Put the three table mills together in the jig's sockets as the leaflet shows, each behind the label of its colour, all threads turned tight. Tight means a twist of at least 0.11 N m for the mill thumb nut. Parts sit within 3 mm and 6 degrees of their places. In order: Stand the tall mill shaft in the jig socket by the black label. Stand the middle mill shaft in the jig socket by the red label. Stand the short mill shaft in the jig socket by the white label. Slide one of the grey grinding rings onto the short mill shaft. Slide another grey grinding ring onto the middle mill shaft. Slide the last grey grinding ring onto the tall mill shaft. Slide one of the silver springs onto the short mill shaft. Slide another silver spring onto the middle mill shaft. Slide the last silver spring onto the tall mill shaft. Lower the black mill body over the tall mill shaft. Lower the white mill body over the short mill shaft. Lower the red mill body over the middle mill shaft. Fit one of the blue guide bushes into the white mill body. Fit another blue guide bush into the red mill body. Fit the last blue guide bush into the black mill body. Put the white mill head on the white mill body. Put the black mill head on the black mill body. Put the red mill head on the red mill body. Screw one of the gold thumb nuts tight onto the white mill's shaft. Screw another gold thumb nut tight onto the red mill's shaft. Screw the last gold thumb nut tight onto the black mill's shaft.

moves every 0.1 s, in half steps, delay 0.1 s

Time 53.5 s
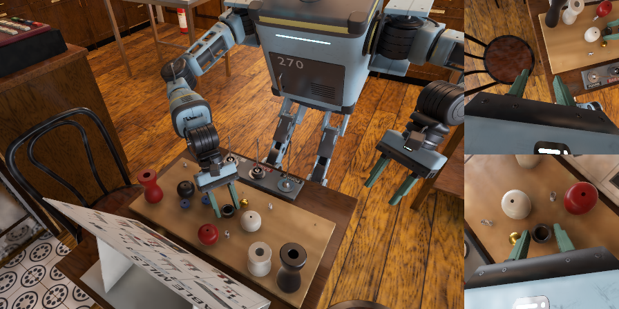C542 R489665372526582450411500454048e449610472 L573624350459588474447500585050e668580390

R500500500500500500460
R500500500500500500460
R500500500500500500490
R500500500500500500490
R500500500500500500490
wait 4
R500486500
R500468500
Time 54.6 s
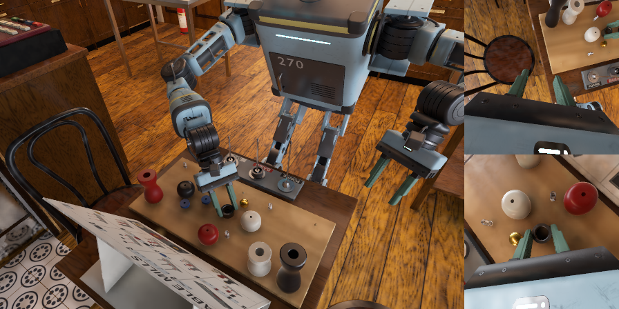C542 R489665372526582450411500454037e449610472 L573624350459588474447500585050e668580390

R500442500
R504422503
R518412508500506500500
R534414516500512500500e486456496
R547422525500516500500
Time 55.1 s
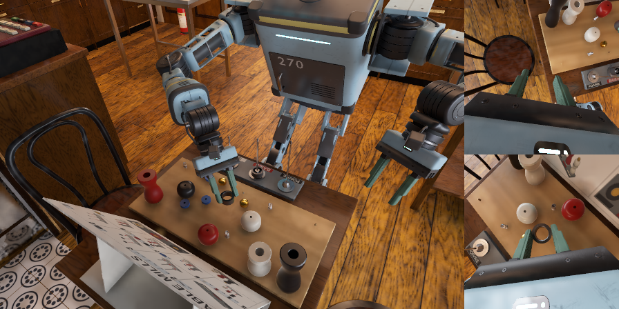C542 R490648373525582449410500456037e446603472 L573624350459588474447500585050e668580390

R555428530500518500500
R563434532500520500500
R568442534500522500500
R569446536500524500500
R573448538502524499500
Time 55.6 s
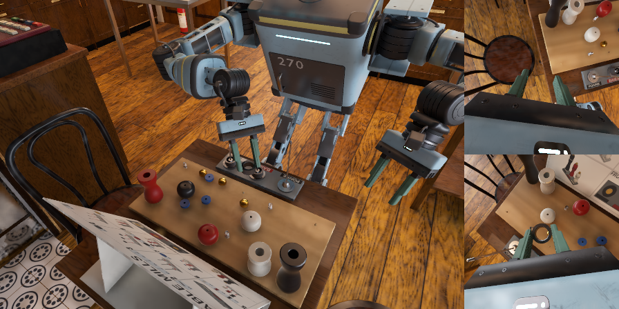C542 R506629381515582445404500472037e447594468 L573624350459588474447500585050e668580390

R573452538502526499500e538466457
R573456538500526500500e544466456
R573466538500524500500e551474455
R566478535500522500500e553482458
R545498526500516500500e539494472
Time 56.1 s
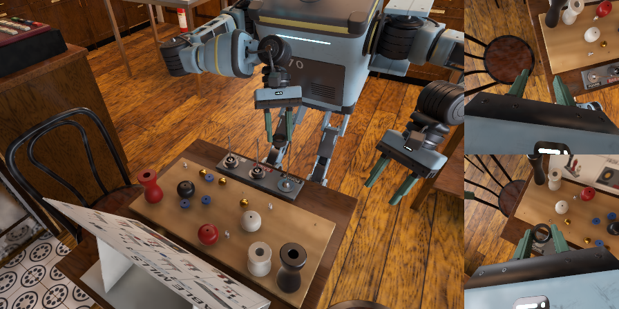C542 R526616391502582443400500496037e457586457 L573624350459588474447500585050e668580390

R523510513500508500500
R507514505
hold
hold
hold
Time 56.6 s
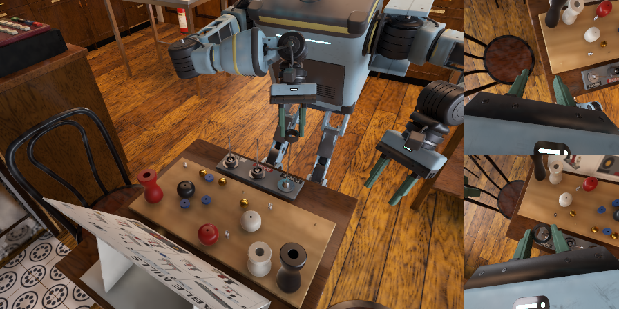C542 R532617395498582443400500504037e463586453 L573624350459588474447500585050e668580390

hold
R499512498
R501530497502500499500
R499554498
R500574500
R500586500e498546510
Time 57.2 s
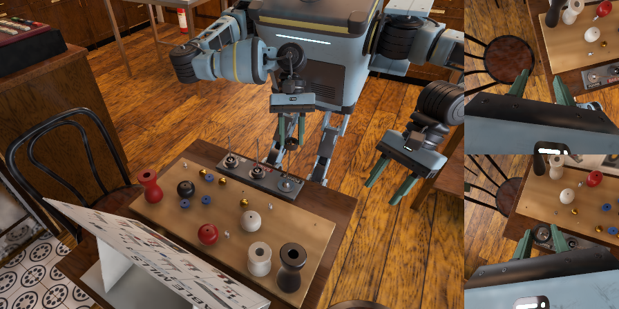C542 R532626394498583444400500504037e463590454 L573624350459588474447500585050e668580390

R500590500e498542510
R498590501
R499590503
R501582502
R500572500e506536511
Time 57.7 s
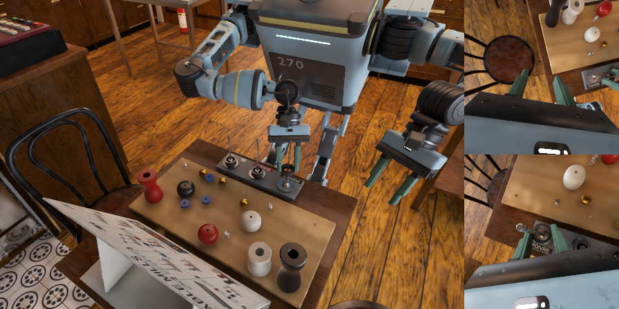C542 R532651395498583444400500504037e463603457 L573624350459588474447500585050e668580390

R500552500e504522507
R501532502
R501522502
R500518500
R500510500
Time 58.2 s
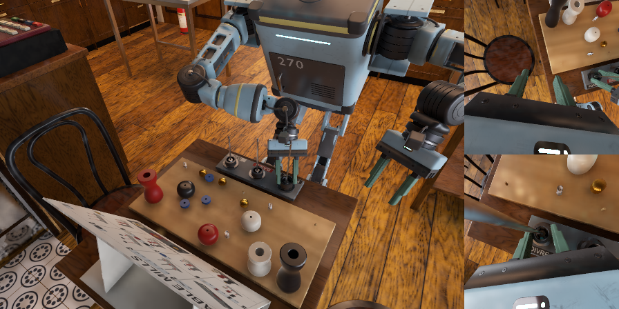C542 R532662395498583444400500504037e464610459 L573624350459588474447500585050e668580390

hold
hold
R500504500500500500511
hold
hold
hold
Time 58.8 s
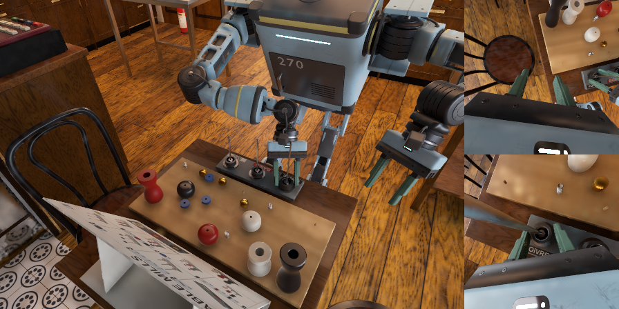C542 R532663395498583444400500504048e464611459 L573624350459588474447500585050e668580390

R500498500
hold
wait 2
R500486500
R500466500
R500438500e494466489
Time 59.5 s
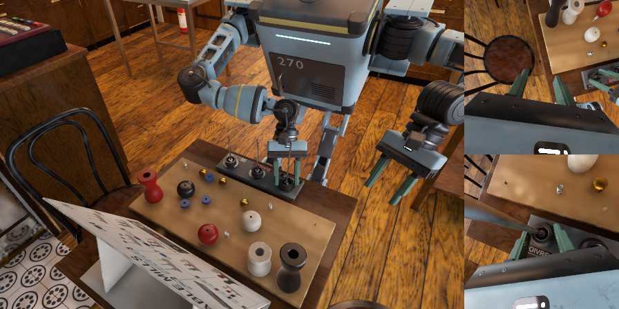C542 R532662395498583444400500504048e464610459 L573624350459588474447500585050e668580390

R500418500e494452485
R500404500e496446484
R500400500e497446486
R502398499e499444485
R500398500
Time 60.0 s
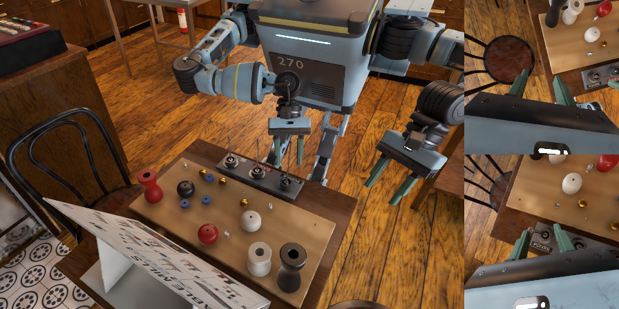C542 R532639395498582444400500504048e462598456 L573624350459588474447500585050e668580390

R492406502500502500500
R478418505500502500497
R449450516500504500500
R424482523500508500500e444488544
R409512526500510500500e434504558
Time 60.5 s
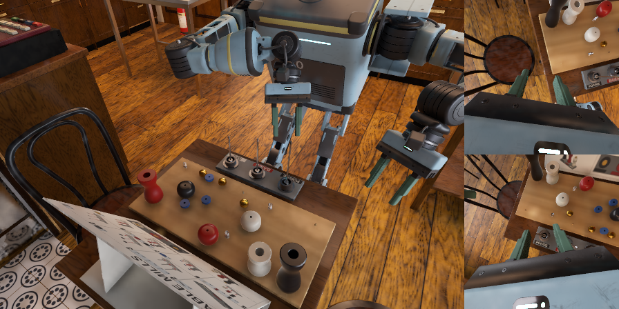C542 R527617396497582443400500505045e458587456 L573624350459588474447500585050e668580390

R406530528500508500496e434518567
R409542528500508500500e439524569
R411544529500508500500
R413548528501508502500
R412550527500508500496
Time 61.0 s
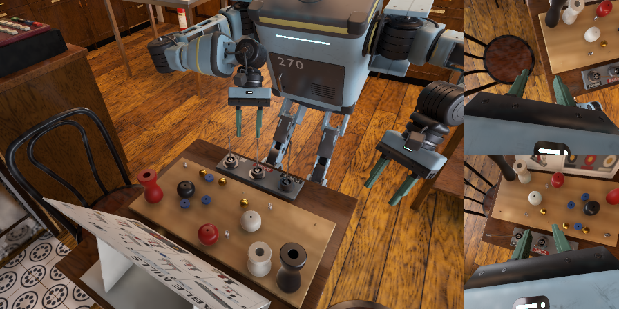C542 R502624404493582444401501513041e441591475 L573624350459588474447500585050e668580390

R414552526500508500500
R417554526500510500500
R417556526500508500500e473516580
R417556526500508500496e476508579
R417556526500508500500e482508573
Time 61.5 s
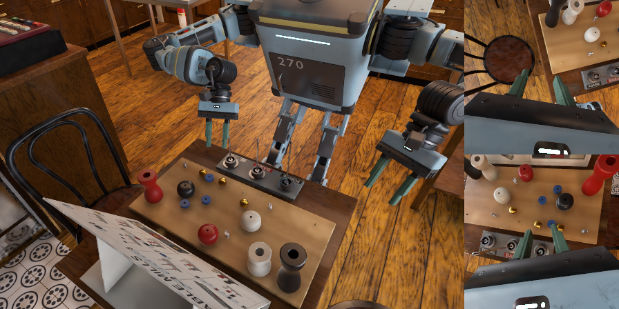C542 R479639412489582445402501521037e431598497 L573624350459588474447500585050e668580390

R418558526500508500500e488512570
R422556524500508500500e491510564
R428552523498506501497e496506552
R446540518500506500500
R464526513500504500500
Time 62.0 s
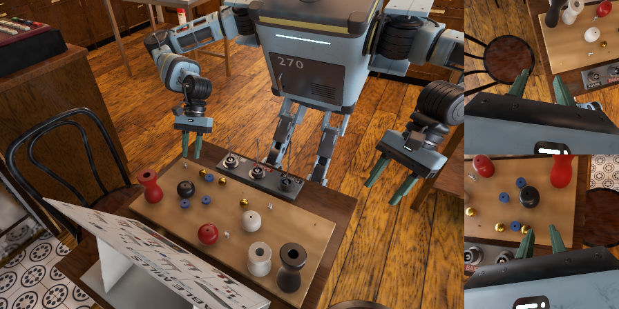C542 R457654419485582445404501528030e428600515 L573624350459588474447500585050e668580390

R482514505
hold
hold
hold
hold
R499510498
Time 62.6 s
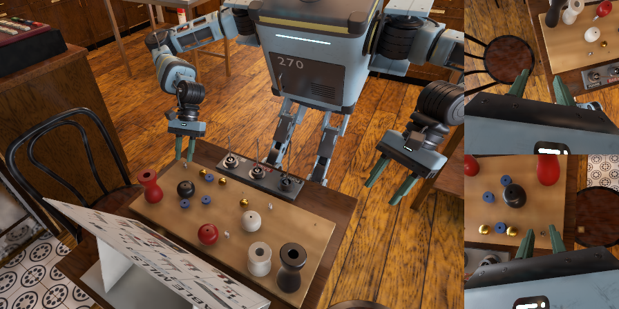C542 R452658420484582446404501530030e428600519 L573624350459588474447500585050e668580390

R499524498
R499530498
R499526498
R500516500
hold
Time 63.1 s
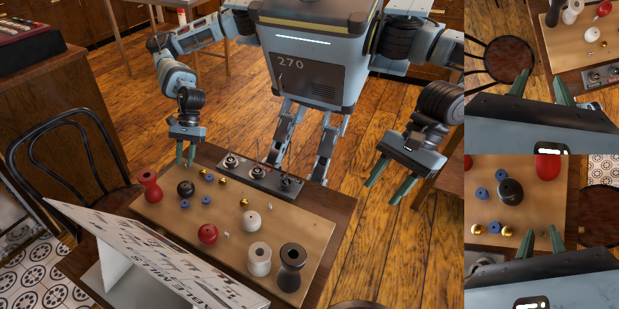C542 R452664420484582446404501529030e429603518 L573624350459588474447500585050e668580390

hold
R500498500501500502470
hold
R500500500
hold
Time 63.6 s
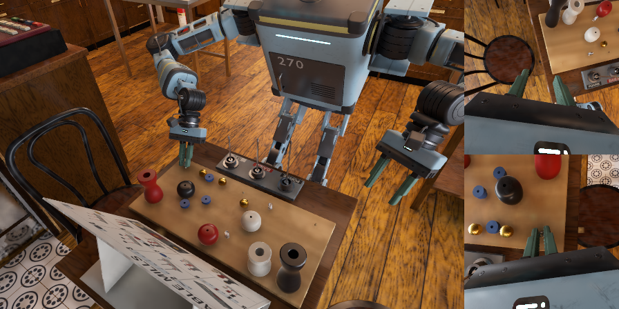C542 R452664420483582446404500529011e429603518 L573624350459588474447500585050e668580390

hold
hold
R500486500
R503468501
R512444501
R526428502e493470490
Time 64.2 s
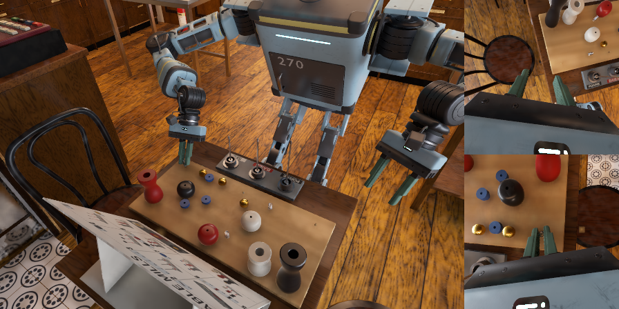C542 R452661420483582446404500529010e428602518 L573624350459588474447500585050e668580390

R544422501e494470480
R560426502e498478467
R572432502
R577440504
R582444504
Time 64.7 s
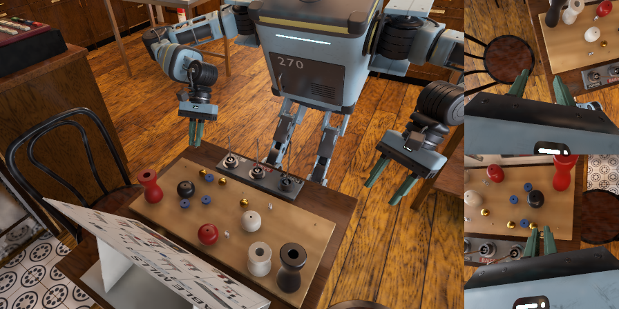C542 R465641421483582446404500529010e427596511 L573624350459588474447500585050e668580390

R583452503
R581464502e519490426
R573478504e521496434
R549500503e518504457
R525516500
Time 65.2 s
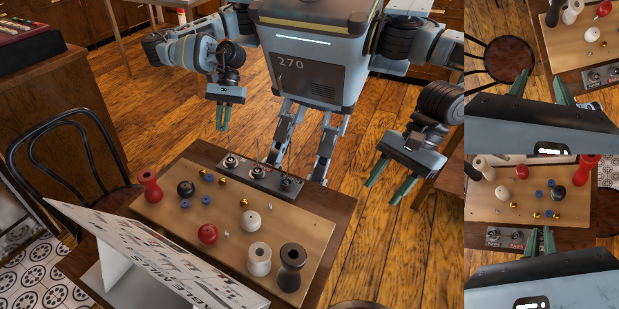C542 R487629422483582446404499529010e432594493 L573624350459588474447500585050e668580390

R507514501
hold
R500500500
hold
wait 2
R500508500
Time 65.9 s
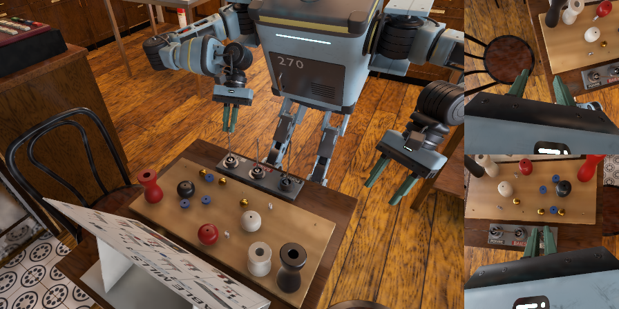C542 R490632422483582446404500529010e433595490 L573624350459588474447500585050e668580390

R500518500
R500520500
R500522500
R500540500
R500558500
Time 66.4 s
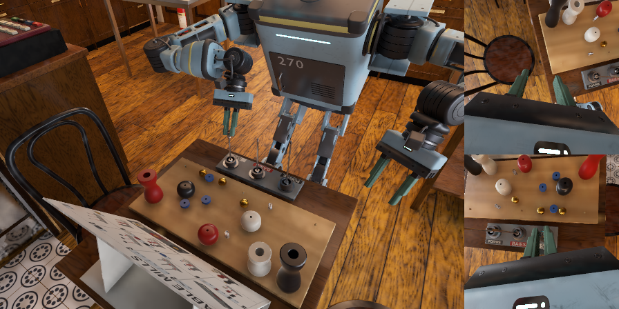C542 R490636422483582446404500529010e434598491 L573624350459588474447500585050e668580390

R500572500e506534511
R500578500
R501564502
R501546502
R501532502
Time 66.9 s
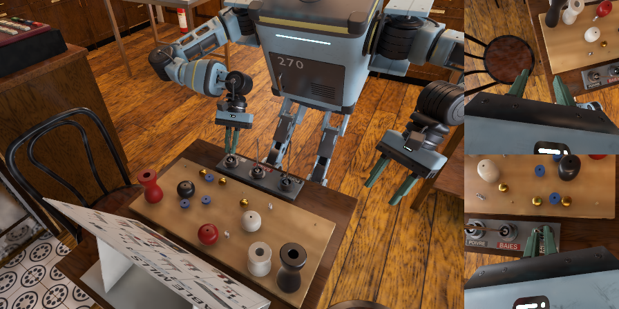C542 R490655422483582446404500530010e436609494 L573624350459588474447500585050e668580390

R500522500501500497500
R500510500
hold
hold
R501502502500500500516
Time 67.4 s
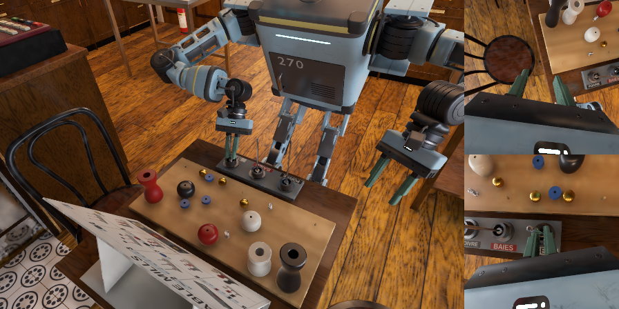C542 R490659422484582446404501530010e436610495 L573624350459588474447500585050e668580390

hold
R500500500
hold
hold
hold
R500484500 L484506500500502500500
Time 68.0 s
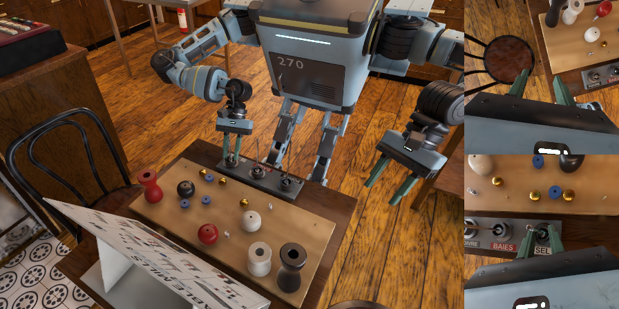C542 R490659422484582446404501530026e436610495 L573624350459588474447500585050e668580390

R500466500 L462514502499502503497
R499438498e492464486 L435524501499504503500
R499416498e491450480 L414534501499504503497e433506454
R499404498e493444479 L402538500497506504500
R498402501 L399536502497506504497
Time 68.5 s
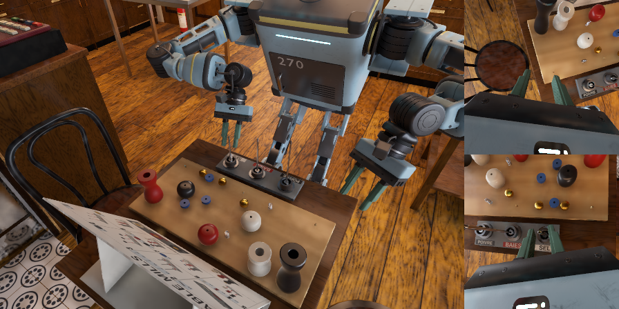C542 R490644422484582446404500530026e434603493 L557630350457587475449500586044e658581383

R495410503 L398538505497504504500
R482424505503498501505 L397538503497504504500
R451446515504496500500 L399538502497506504500
R422466524504494498509 L399538502497506504495
R407484529504492498500 L397538503497506504500
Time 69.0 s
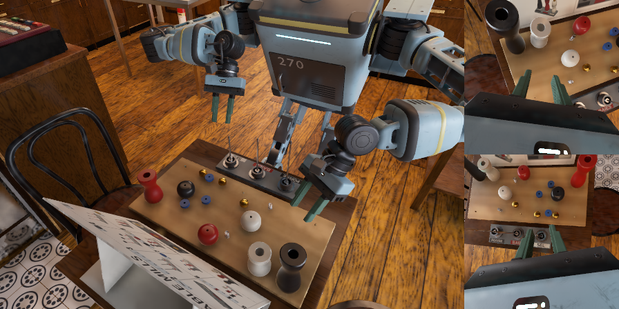C542 R483623424485584447404500527035e430591495 L529641351453585476454500589036e634587373

R403494531504490500505e475480618 L397538503497506504500
R403502531506490499500e486480610 L398538500497504504500
R403504531506492499504e494486603 L398538500498504505495
R403508531504492498500e503490591 L401536501498506505500
R403510531504492498504 L408534502497506504500
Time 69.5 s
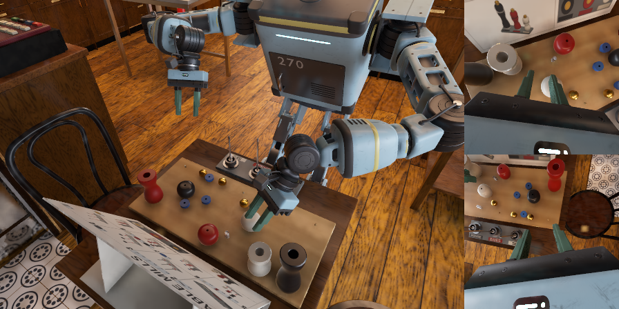C542 R456622433490586450402500519044e425586525 L501651352449583477459500591031e607594373

R405514530504492500500 L428528502
R413512528504492500500 L454516499499502503500
R434510522504494500500 L478508498
R457506514503496501500
R480502506
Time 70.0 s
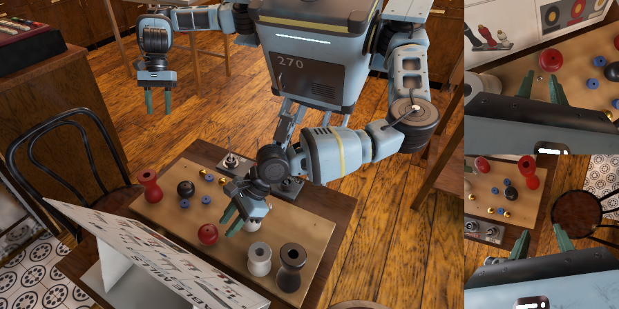C542 R434626440495588453401501512048e428584542 L487656353447582478461500592031e591598377

R495500503500500500503
hold
R500502500
hold
hold
